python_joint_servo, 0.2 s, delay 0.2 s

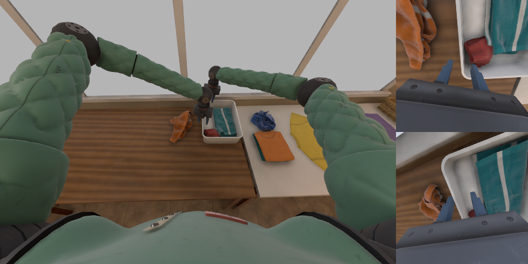R joints 78 27 -93 75 86 -72 -128, 917 -81 162, 1 13 -99, -7 -99 -13, 40. L joints 97 18 -124 100 90 -57 64, 717 -34 151, 1 0 -100, -29 -96 0, 42. Torso joints 843. Base. Head 0 52. Camera 144 -2 794, 61 0 -80, 0 -100 0
right.servo_j([1.355, 0.471, -1.629, 1.315, 1.497, -1.259, -2.231])
right.gripper.move(0.040)
left.servo_j([1.689, 0.310, -2.160, 1.748, 1.572, -1.000, 1.110])
left.gripper.move(0.042)
torso.move(0.843)
base.move(0.000, 0.000, 0.000)
head.move(0.000, 0.908)

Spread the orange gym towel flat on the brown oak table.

right.servo_j([1.335, 0.450, -1.605, 1.332, 1.505, -1.213, -2.177])
left.servo_j([1.716, 0.434, -2.208, 1.866, 1.521, -0.980, 0.988])
head.move(0.002, 0.907)
